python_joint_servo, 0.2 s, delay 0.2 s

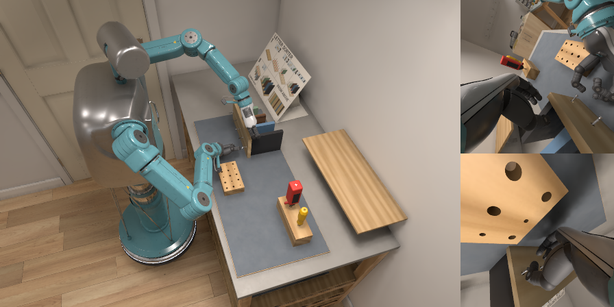R joints 47 38 -83 115 -7 -46 -58, 493 -64 62, 99 8 -11, -14 70 -70, 8, tips 18 30 107, 18 63 108, 7 44 74. L joints 107 6 -117 73 116 -29 -41, 554 -77 162, 32 0 -95, 2 100 1, 36, tips 15 -22 124, 21 -72 125, 4 -73 125. Torso joints 326. Base. Camera 198 -1000 1219, 16 61 -78, 97 -26 0
right.servo_j([0.827, 0.669, -1.447, 2.003, -0.121, -0.810, -1.018])
right.gripper.move(0.008)
right.move_thumb(0.018, 0.030, 0.107)
right.move_index(0.018, 0.063, 0.108)
right.move_middle(0.007, 0.044, 0.074)
left.servo_j([1.859, 0.099, -2.044, 1.282, 2.032, -0.499, -0.721])
left.gripper.move(0.036)
left.move_thumb(0.015, -0.022, 0.124)
left.move_index(0.021, -0.072, 0.125)
left.move_middle(0.004, -0.073, 0.125)
torso.move(0.326)
base.move(0.000, 0.000, 0.000)

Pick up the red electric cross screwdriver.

right.servo_j([0.812, 0.674, -1.448, 2.025, -0.138, -0.828, -1.014])
right.move_middle(0.006, 0.043, 0.074)
left.move_index(0.021, -0.073, 0.125)
